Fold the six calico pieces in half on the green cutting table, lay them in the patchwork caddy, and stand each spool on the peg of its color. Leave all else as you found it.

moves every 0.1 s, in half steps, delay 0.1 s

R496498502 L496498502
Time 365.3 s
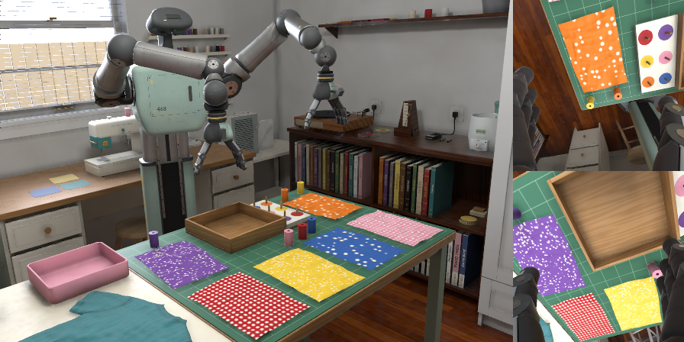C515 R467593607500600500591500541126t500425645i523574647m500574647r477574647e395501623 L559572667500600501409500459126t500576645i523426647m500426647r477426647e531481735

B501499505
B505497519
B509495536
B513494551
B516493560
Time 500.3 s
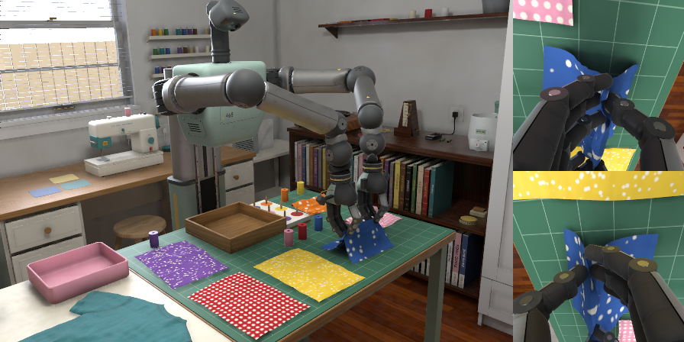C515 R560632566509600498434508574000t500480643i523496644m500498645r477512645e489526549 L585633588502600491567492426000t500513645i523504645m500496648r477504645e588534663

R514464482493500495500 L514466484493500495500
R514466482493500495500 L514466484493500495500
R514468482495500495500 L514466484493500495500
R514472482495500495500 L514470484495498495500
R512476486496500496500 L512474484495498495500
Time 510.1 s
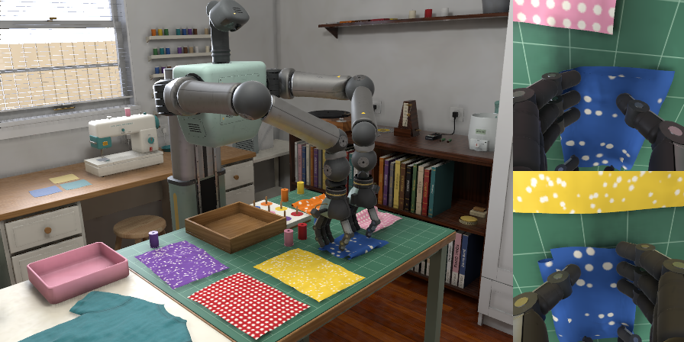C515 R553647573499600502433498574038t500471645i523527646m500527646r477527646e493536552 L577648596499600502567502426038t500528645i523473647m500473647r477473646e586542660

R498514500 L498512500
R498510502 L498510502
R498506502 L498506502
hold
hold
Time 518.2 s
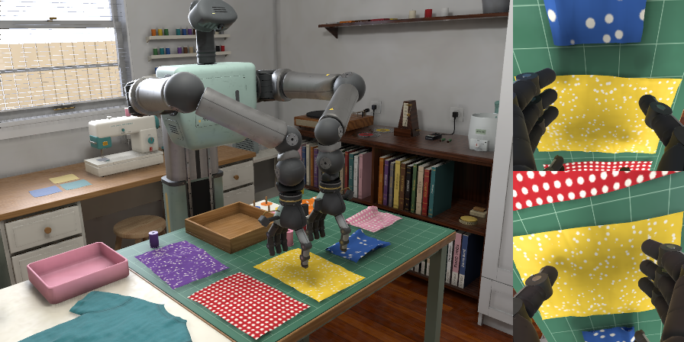C515 R517638535500600500441500580089t500446645i523553647m500552647r477552647e452528538 L545638557500600500559500419089t500554645i523448647m500448647r477447647e569537620

R489528495502494500500 L482522500500492500500
R489536495502496502500 L480536498502492502500
R494534499500496502500 L486538500
R498524500 L494530501500498500500
R498520502 L498524502
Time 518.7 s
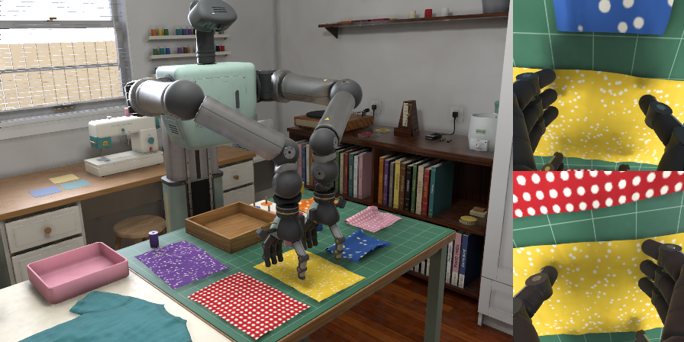C515 R515646534499600501437498577089t500446645i523553647m500552647r477552647e453533538 L541646556499600501563502422089t500554645i523448647m500448647r477447647e567543617

R498516502 L498520502
R498514502 L498516502
R498510502 L498512502
R498508502 L498510502
L498506502
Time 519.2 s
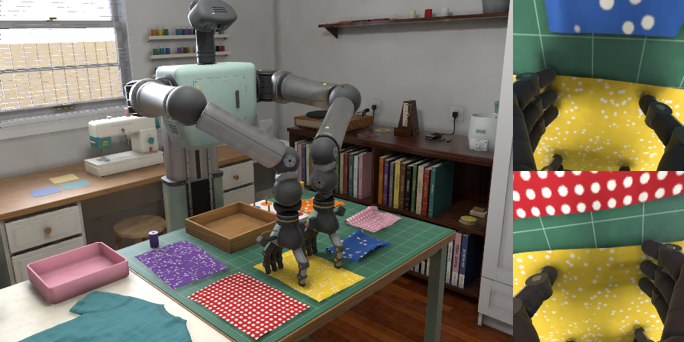C515 R515650534499600501437499577089t500446645i523553647m500552647r477552647e454535538 L541651556499600501563501422089t500554645i523448647m500448647r477447647e566546617

R498502502
L500502502t500501500
hold
Rr500501500 Li500499499
L498502502m500499500
hold
Rt500503500i500499500m500499500r500498500 Lt500499500i500502500m500501500r500502500
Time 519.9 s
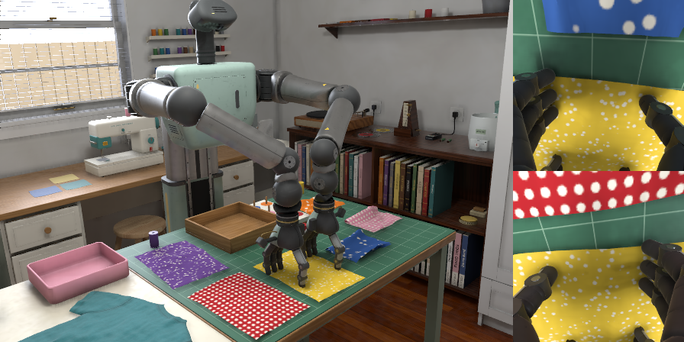C515 R515650534499600500437499578089t500446645i523552647m500553647r477553647e454536538 L541651556499600501563501422089t500554645i523447646m500447647r477447647e566546617

Rt500506500i500495500m500495500r500495500 Lt500495500i500505500m500504500r500505500
Li500506500
Ri500495500m500495500r500495500 Li500506500m500505500r500505500
Ri500495500m500495500r500495500 Li500506500r500505500
Ri500495500m500495500r500495500 Lt500496500i500506500m500505500r500505500
Ri500495500m500495500r500495500 Lt500496500i500505500m500505500r500505500
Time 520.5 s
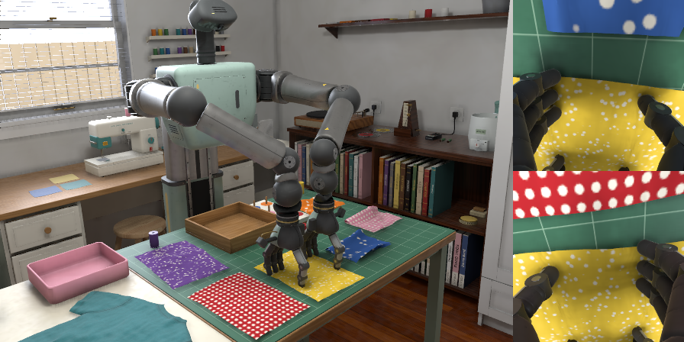C515 R515650534499600501437499578083t500448644i523547647m500548647r477548646e454536538 L541651556499600501563501422085t500552645i523455646m500449646r477452646e566546617

Rt500505500i500495500m500495500r500495500 Lt500495500i500505500m500506500r500505500
Rt500506500i500495500m500495500r500495500 Li500505500r500505500
Ri500495500m500495500r500495500 Lt500495500i500505500m500506500r500505500
Rt500506500i500495500m500495500r500495500 Lt500495500i500505500m500506500r500505500
Ri500495500m500495500r500495500 Lt500495500i500505500r500505500
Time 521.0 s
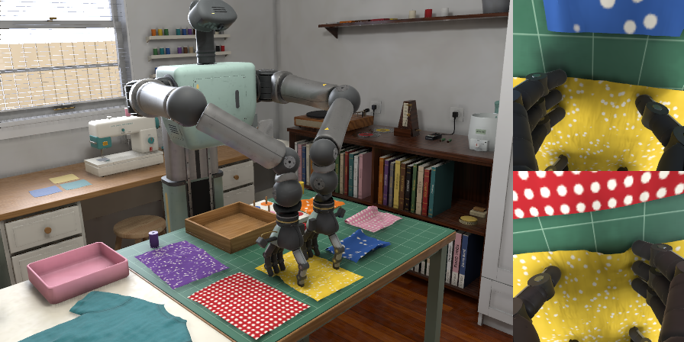C515 R515650534499600501437499577074t500451644i523541647m500543646r477543646e454536538 L541651556499600501563501422076t500549645i523460646m500455646r477457646e566546617

Rt500506500i500495500m500495500r500495500 Lt500495500i500505500m500506500r500505500
Rt500506501i500495500m500495500r500495500 Lt500495500i500505500r500505500
Rt500506501i500495500m500495500r500495500 Lt500495500i500505500m500505500r500505500
Rt500506500i500495500m500495500r500495500 Lt500495500i500505500m500505500r500505500
R498502502i500495500m500495500r500495500 Lt500495500m500505500r500505500
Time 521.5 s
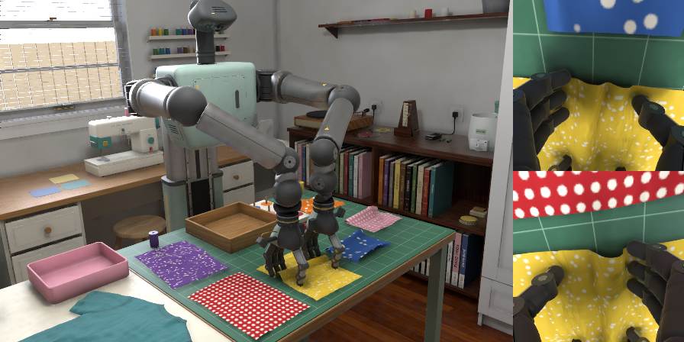C515 R515650533499600500437499578066t500454645i523536647m500537647r477537646e454536538 L541651556499600501563501422068t500545645i523464646m500459646r477462646e566546617

Rt500505500i500495500m500495500r500495500 Lt500495500i500505500m500505500r500505500
Rt500506500i500495500m500495500r500495500 Lt500495500i500505500m500505500r500505500
Ri500495500m500495500r500495500 Lt500495500i500505500m500505500r500505500
Rt500505500i500495500m500495500r500495500 Lt500495500i500505500m500505500r500505500
Rt500505500i500494500m500495500r500495500 Lt500495500i500505500m500505500r500505500
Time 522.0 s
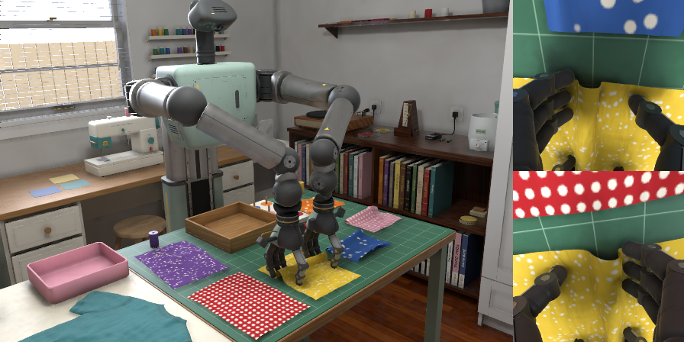C515 R515650534499600501437499578058t500457645i523532647m500533647r477532646e454536538 L541651556499600501563501422060t500541645i523467647m500464646r477466647e566546617

Rt500505500m500495500r500495500 Lt500495500i500505500m500505500r500505500
Rt500505500i500494500m500495500r500495500 Lt500495500i500505500m500505500r500505500
Rt500505500i500494500m500495500r500495500 Lt500495500i500505500m500505500r500505500
Rt500505500i500494500m500495500r500495500 Lt500495500i500505500m500505500r500505500
Rt500505500i500494499m500494500r500495500 Lt500495500i500505500m500505500r500505500
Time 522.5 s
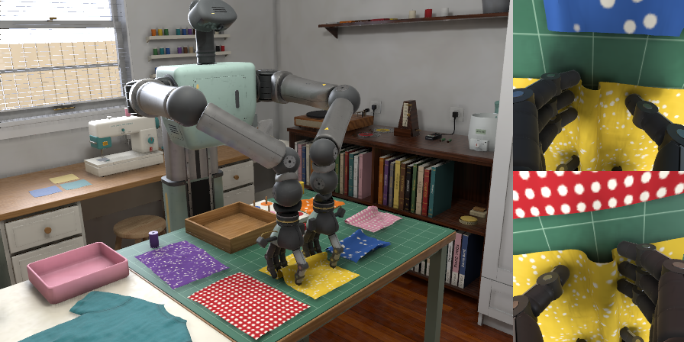C515 R515650534499600501437499578049t500460645i523528647m500527647r477524646e454535538 L541651556499600501563501422052t500537645i523474647m500468647r477471647e566546617

Rt500505500i500498499m500495500r500495500 Lt500495500i500505500m500505500r500505500
Rt500505500m500495500r500495500 Lt500495500i500505500m500505500r500505500
Rt500505500m500494500r500495500 Lt500495500i500505500m500505500r500506500
Rt500505500r500495500 Lt500495500i500505500m500505500
Rt500505500m500497499r500495500 Lt500495500i500505500m500505500r500506500
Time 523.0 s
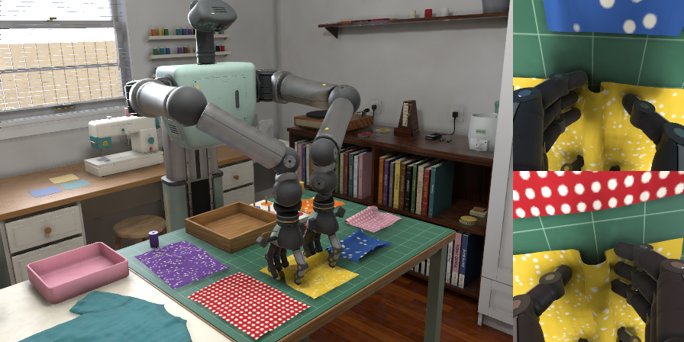C515 R515650534499600501437499577042t500464645i523525646m500523647r477517647e454535538 L541651556499600501563501422043t500534645i523481647m500473647r477474647e566546617

Rt500505500m500499499r500495500 Lt500494500i500505500m500505500r500502500
Rt500505500r500495500 Li500505500m500505500
Rt500505500r500495500 Lt500494500i500505500m500505500r500502499
Rt500505500r500495500 Lt500494499i500505500m500505500
Rt500505500r500494500 Lt500494499i500505500m500505500r500502499
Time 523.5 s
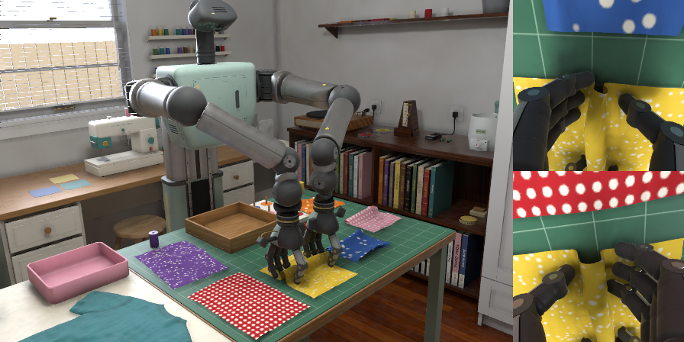C515 R515650534499600501437499577038t500467645i523525646m500522646r477513647e454535538 L541651556499600500563501422032t500530645i523488647m500480647r477475647e566546617

Rt500506499r500499499 Lt500494500i500505500m500505500
Rt500506500 Li500505500m500505500
Rt500505500 Lt500495500i500506500m500505500
Rt500505500 Lt500494499i500506499m500502499
Rt500505500 Lt500493499i500506499
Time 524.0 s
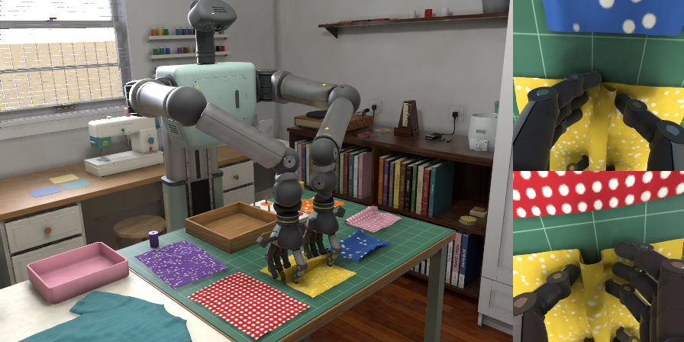C515 R515650533499600500437499577033t500471645i523525646m500522646r477512646e454535538 L541651556499600501563501422026t500525645i523496647m500481647r477475646e566546617

Rt500503500 Li500504500
Rt500504499i500499500m500499500r500499500 Lt500494500
Rt500507498i500497499m500497499r500497499
Rt500509497i500496499m500496499r500496499 Lt500497499i500501499r500501500
Rm500496499 Lt500493498i500503499m500503500r500504500
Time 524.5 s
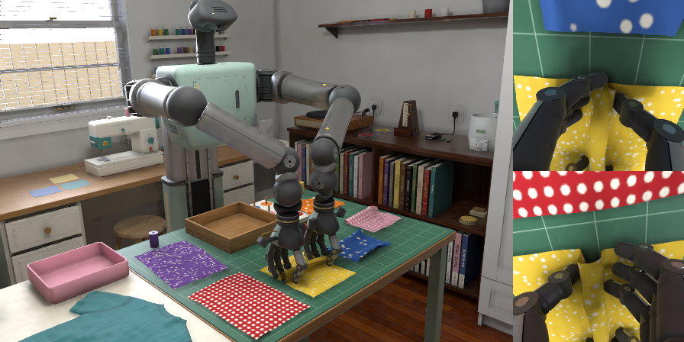C515 R515650533499600500437499578028t500475644i523523646m500520646r477510646e454535538 L541651556500600500563500422021t500522646i523500647m500483646r477476646e566546617

Ri500497500 Lt500490496i500504498m500505499r500505499
Rt500505499m500498500r500498500 Lt500491497
Ri500498500m500498500r500498500 Lt500493498r500503499
Rt500503500i500498500m500498500r500498500 Lm500502500r500502500
Rt500503500i500498500m500498500r500498500 Lm500502500r500502500
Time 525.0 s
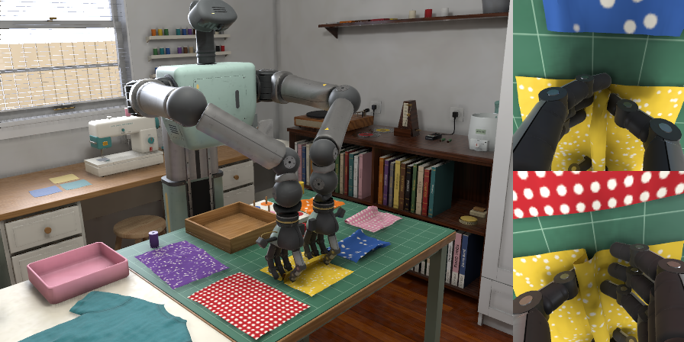C515 R515650534499600501437499577018t500481642i523520646m500517645r477507645e454536538 L541651556499600501563501422008t500513642i523503645m500487645r477480645e566546617

Ri500498500m500497500r500498500 Lt500498500m500502500r500502500
Rt500502500i500498500r500497500 Lm500502500r500502500
Rt500502500i500498500m500497500 Lr500502500
Rt500502500i500498500r500497500 Lt500499500m500503500r500502500
Rt500502500i500498500m500498500r500496499 Lt500499500
Rt500502500i500498500m500498500 Lt500498500
Rt500502500i500498500r500496499 Lr500501500
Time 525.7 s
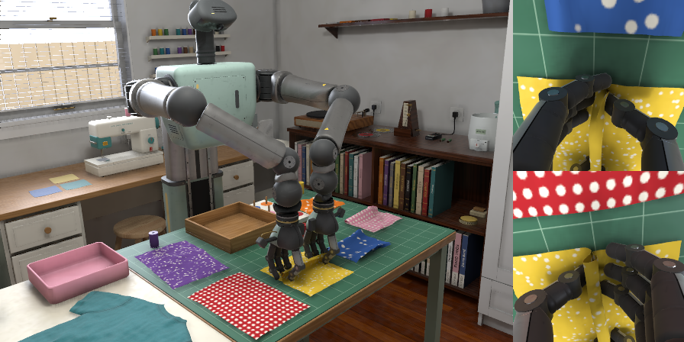C515 R515650534499600501437498577010t500485643i523516646m500513645r477505645e454536538 L540651556499600501563502422005t500511642i523503645m500488646r477483646e566546617

Rt500502500i500498500m500498500 Lm500503499r500501500
Rt500502500i500498500r500497500 Lm500504499
Rt500502500m500497500 Lr500501500
Rt500502500i500498500r500498500 Lt500499500r500501500
Rt500502500m500496500r500497500
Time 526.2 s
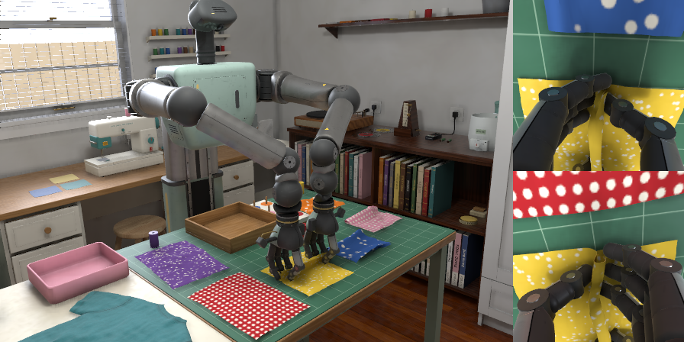C515 R515650534499600501437498577007t500488643i523514646m500512646r477502645e454536538 L541651556499600501563501422001t500509642i523503645m500490645r477484646e566546617

Rm500496499
Rt500505498i500497499m500494498r500496498 Lt500496498i500502499m500503499r500503499
Rt500506498i500496499m500495498r500495498 Lr500504499
Rm500496499 Lt500496498i500502499m500504499
Rr500496499
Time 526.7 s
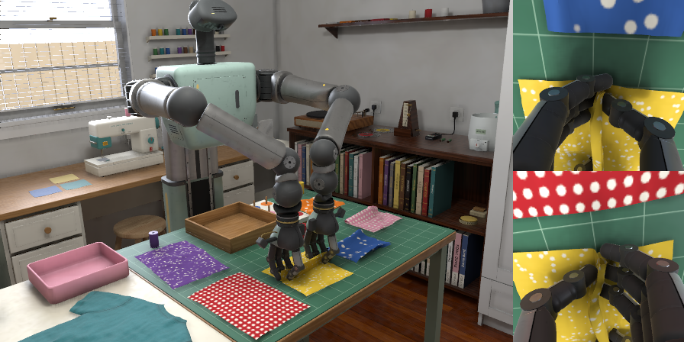C515 R515650534499600501437499577000t500491642i523509645m500508645r477499645e454536538 L541651556499600501563501422000t500508642i523505644m500491645r477487645e566546617

Ri500498500r500496499
Rt500505498m500496499
Rr500495499
Ri500499500
hold
Rt500506498i500499500m500495499
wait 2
Ri500499500
R500500500 Lm500504499
R500498500 L500498500t500497499
R498494502500500498500 L500494500498500502500
R498490502t500505498r500497498 L498490500t500498499
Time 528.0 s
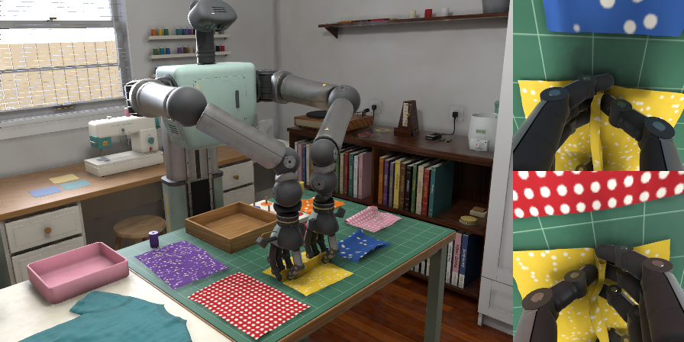C515 R515650534500600501436499577000t500491643i523507645m500508646r477497645e453535538 L541651556498600501563502423000t500508642i523505644m500491646r477487645e566546617

R498484502502500496500 L496484502496500502500
R498478502 L496478502
R500476504502502496500 L498476502496500500500
R502474504 L500474500i500499500
R504472500500500496500r500499500 L502472498496500500500m500503499
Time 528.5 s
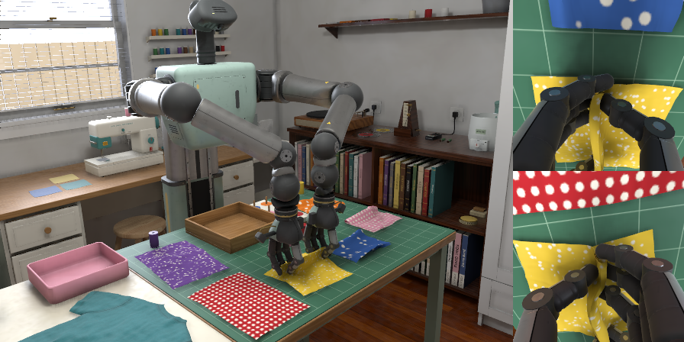C515 R515645534503600502437500578000t500491643i523506645m500509646r477496644e450532536 L540646556497600498563500422000t500508642i523505644m500491646r477487645e568543619

R505468495498498496500 L504468496496498498500
R507466491498498496500 L505466493496498498500
R511464489498498496500e502478504 L507462491496498496500
R512460486495498495500e500474504 L511460489496496496500
R514460484495496495500 L512460486494496497500
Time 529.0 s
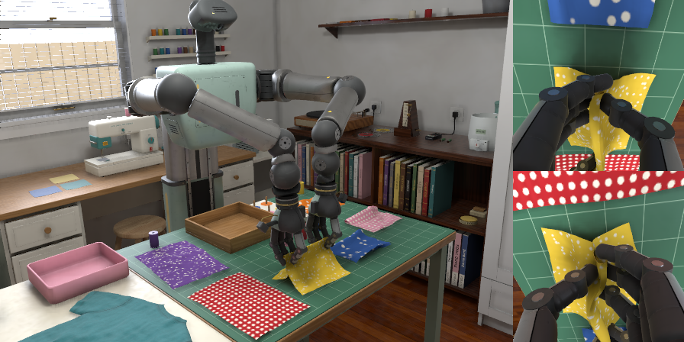C515 R518636531507600500436505577000t500491643i523506645m500509646r477496645e448526536 L543637553500600494565496424000t500508642i523505644m500491646r477487645e570538621

R514462482495496495500 L512460486494496497500
R514462482495498495500 L512462486494498497500e496474498
R514464482496500496500 L514464484496498496500e498476498
R514466484496500496500 L514466484496498496500e498482498
R516466484493498495500 L514466484493498495500
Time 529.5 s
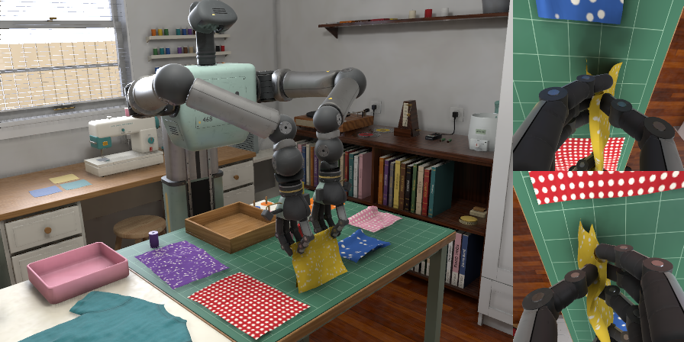C515 R523625525511599495435511575000t500491643i523506645m500509646r477496645e448520537 L547626548503599488566489426000t500508642i523505644m500491646r477487645e571532622

R516472484493498495500 L514470486495498495500
R516470482495500495500 L514470484496498496500
R514474482496500496500 L514474484496498496500
R512480486496500496500 L513478488496500496500
R509484493 L509484493498500496500
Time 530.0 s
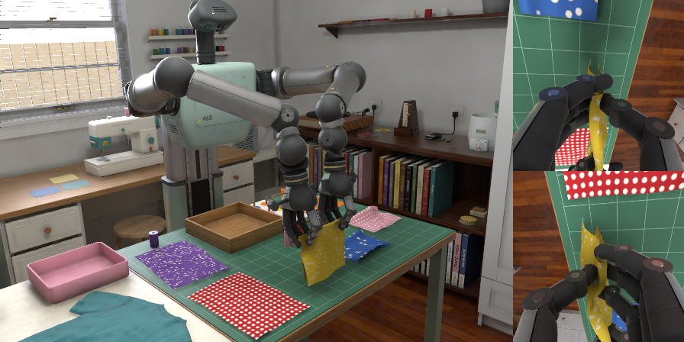C515 R527619521515598491435517574000t500491643i523506645m500509646r477496645e448517538 L551620544507598484567484427000t500508642i523505644m500491646r477487645e570528622

R505488495498500498500 L505490495
hold
hold
L498498502
hold
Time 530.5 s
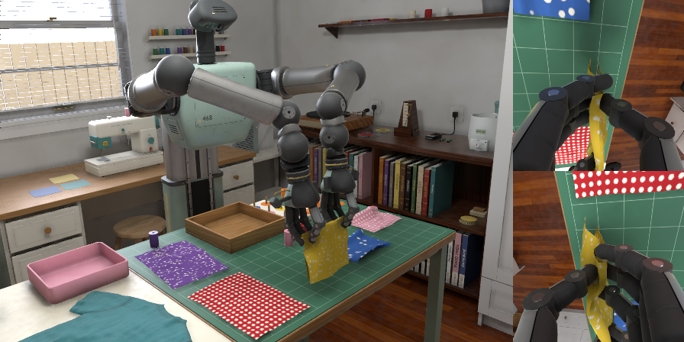C515 R528618520516598490435518574000t500491643i523506645m500509646r477496645e448517538 L552619543508598484567483428000t500508642i523505644m500491646r477487645e570527621

hold
R496504502 L498504504
R496510504502500502500 L496510504
R495516505 L495516505500500502500
R493520507502500502500 L495520507502500502500
R491524509502500502500 L493524511504500504500
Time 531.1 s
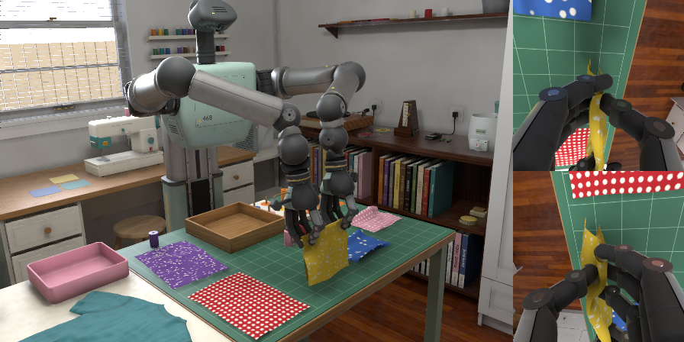C515 R527621521515599491435516574000t500491643i523506645m500509646r477496645e449519537 L551622544507599484567484427000t500508642i523505644m500491646r477487645e570529621

R489526511502498504500 L489526511
R488526516502498504500 L486526514502500504500
R486522518504500504500 L484524518
R482520520 L482520520502500502500
R481518522502500502500 L482518522504500504500
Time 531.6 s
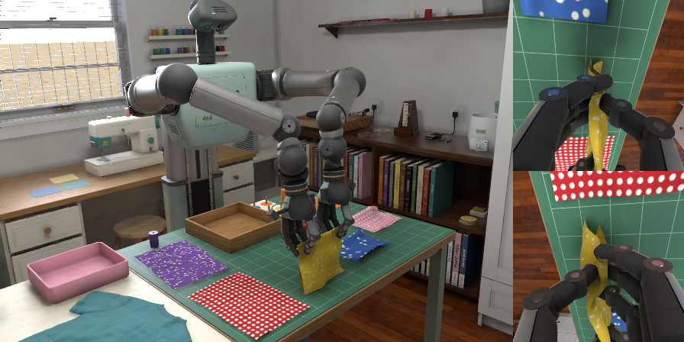C515 R524628525511599495434512574000t500491643i523506645m500509646r477496645e449522537 L548629547504599487567488427000t500508642i523505644m500491646r477487645e570534621

R481520522502500504500 L481520522504500504500
R481520522504500504500 L481520522504500504500
R482520520504500504500 L482520520504500504500
R482520518504500504500 L482522520504500504500
R482522520504500504500 L482522520504502504500
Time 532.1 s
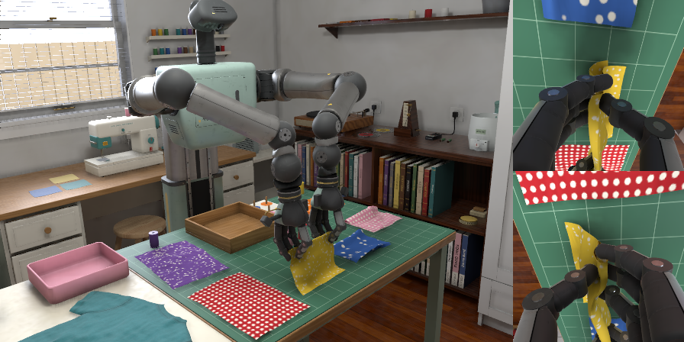C515 R519634530508600498433507574000t500491643i523506645m500509646r477496645e448525536 L543635553501600492568493427000t500508642i523505644m500491646r477487645e571537622

R482522520505500505500 L484522520505502505500
R482522518505500505500 L484520518505500505500
R482520518504500504500 L482522520504500504500
R482520520504500504500e502510500 L480522520504500504500
R482520520e502508500 L482520520
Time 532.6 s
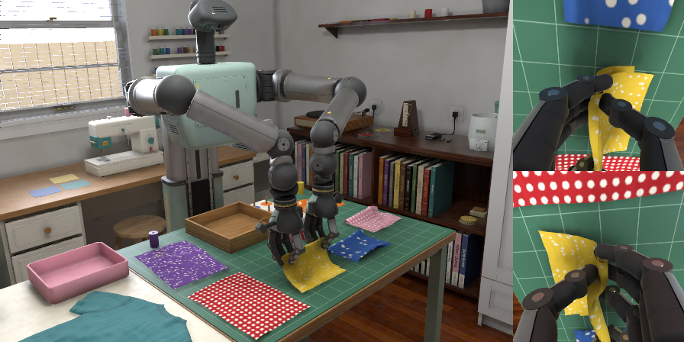C515 R515640534505600502433501574000t500491643i523506645m500509646r477496645e447529535 L539641558497600496567499426000t500508642i523505644m500491646r477487645e571542622

R481520522 L482518520
R481518522 L481518522
R481518522 L481518522
R480516520 L481516522
R480514520 L482514520
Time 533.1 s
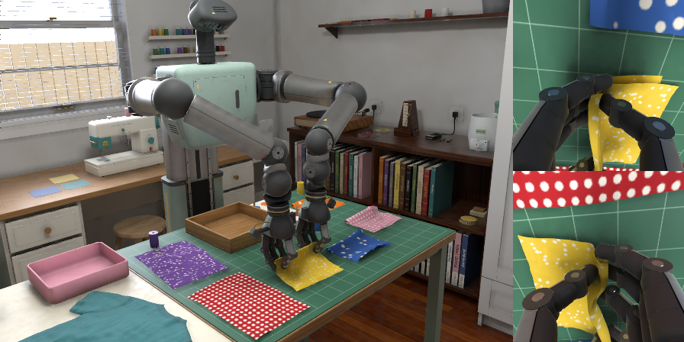C515 R510646540504600503433500574000t500491643i523506645m500509646r477496645e445531534 L534647563496600496567500426000t500508642i523505644m500491646r477487645e572545623

R484512518 L484512518
R488508516 L488508516
R491506511 L491506511
hold
hold
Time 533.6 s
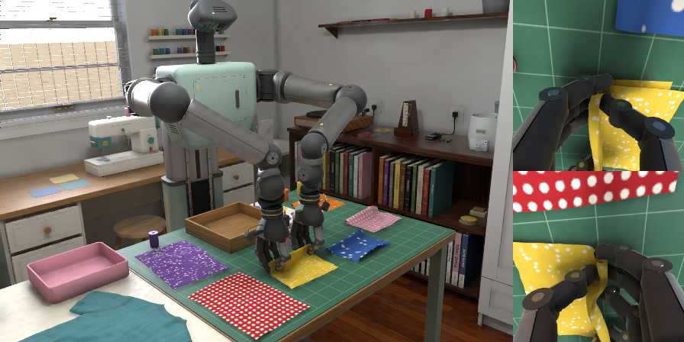C515 R507649543504600503433500574000t500491643i523506645m500509646r477496645e444533533 L531649566496600496567500426000t500508642i523505644m500491646r477487645e572547624

L498498502
hold
R498498502i500501500 Lr500499500
R496498504t500498500i500505501m500501499r500508501 L498498504t500504501i500492502m500498500r500496501
R495498507t500488502i500515502m500511501r500517502 L497498506t500514503i500478504m500488501r500490502
R495496507t500480502i500520502m500518501r500529502 L495498507t500520503i500474503m500482501r500486502
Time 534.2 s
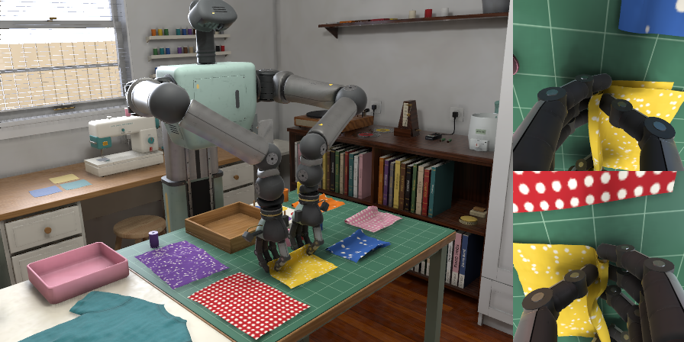C515 R506649544504600503433500574004t500489643i523512646m500511646r477502645e444532533 L530649567496600496567500426006t500512643i523497646m500488646r477484646e572547624

R495496507m500517501r500522501 L493498507t500518502i500481501m500484501r500488501e498494496
R495498507m500511500r500518500 L493498507i500484500
R493498507t500494500 L495496507
R493498507 L495496507
R495498507 L495498507
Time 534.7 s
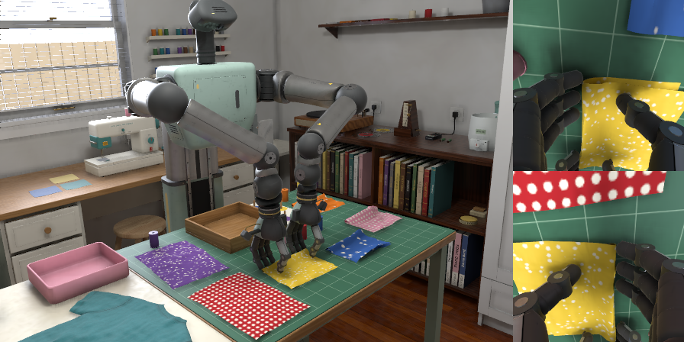C515 R505648545504600503433500574039t500471645i523527647m500528647r477528646e443532533 L529649568496600496567500426039t500529645i523473647m500472647r477472647e572546624

R495498507 L495498507
R495498507 L495498507
R495498507 L493498507
R495496507 L493496507
R495490505 L496492504
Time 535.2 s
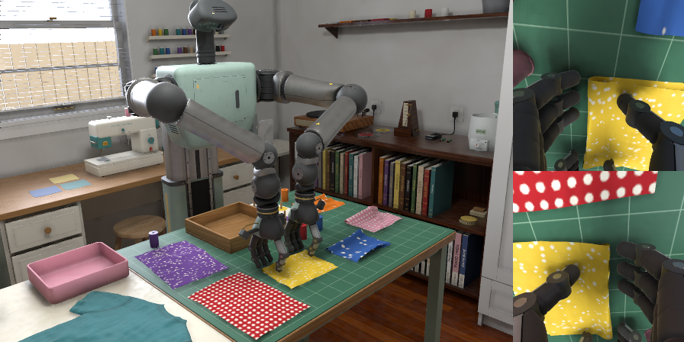C515 R504648547504600503433500574039t500471645i523528647m500528647r477528646e442532532 L528649570496600496567500426039t500529645i523472647m500472647r477472647e573546624

R496486504 L498486502
R496480504 L498478504
R496474502500498502500 L498472504502500498500
R498468500498498502500 L498470504
R498464500496500502500 L498466502502500498500
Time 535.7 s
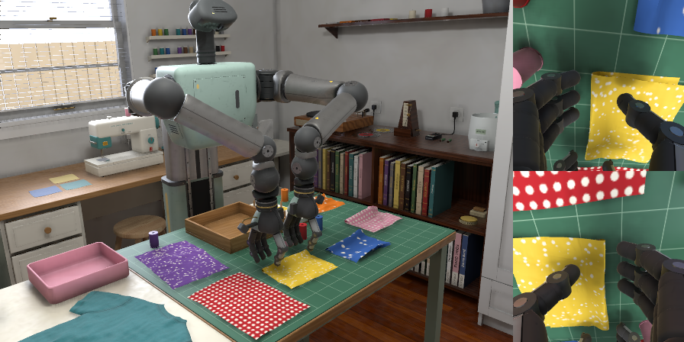C515 R503641547503600502433500574039t500471645i523528647m500528647r477528646e441528532 L528643570497600497567500426039t500529645i523472647m500472647r477472647e573543624

R496464502496500504500 L500462504504500498500
R498462500e507472507 L498462504504500498500e491464489
R498468500498500502500 L498468502504500498500e488458487
R498476500496500502500 L498476502502500498500e491468491
R498488502498500502500 L500488502502500498500
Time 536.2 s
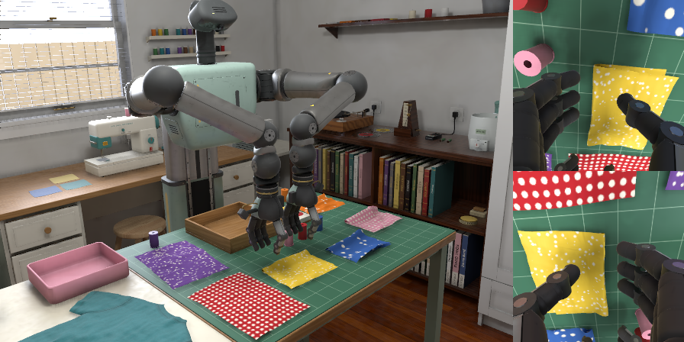C515 R503634547500600500433500574039t500471645i523528647m500528647r477528646e441522534 L528635571499600500568500426039t500529645i523472647m500472647r477472647e572534623

L500494502
hold
hold
R498498502 B500500499
B500500490
B499501475
